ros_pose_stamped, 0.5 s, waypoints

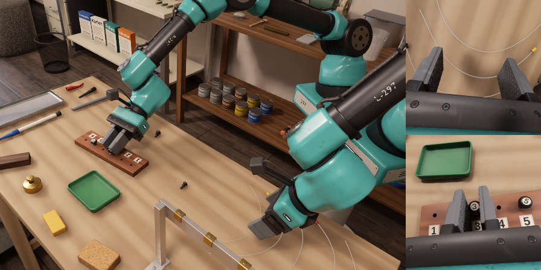R 854 8 45, 69 56 -45, 63 -77 1, 18. L 571 341 77, 32 -39 -86, -77 -64 -1, 77. Camera 856 698 599, -27 -75 -61, -95 30 6
right_pose: {position: {x: 0.8542, y: 0.0079, z: 0.0452}, orientation: {x: -0.802, y: -0.290, z: -0.493, w: 0.173}}
right_gripper: {position: 0.0180}
left_pose: {position: {x: 0.5712, y: 0.3415, z: 0.0774}, orientation: {x: 0.873, y: -0.412, z: 0.237, w: 0.109}}
left_gripper: {position: 0.0775}

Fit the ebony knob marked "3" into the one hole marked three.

right_pose: {position: {x: 0.8540, y: 0.0082, z: 0.0404}, orientation: {x: -0.804, y: -0.290, z: -0.490, w: 0.172}}
right_gripper: {position: 0.0000}
left_pose: {position: {x: 0.5714, y: 0.3415, z: 0.0772}, orientation: {x: 0.873, y: -0.412, z: 0.237, w: 0.110}}
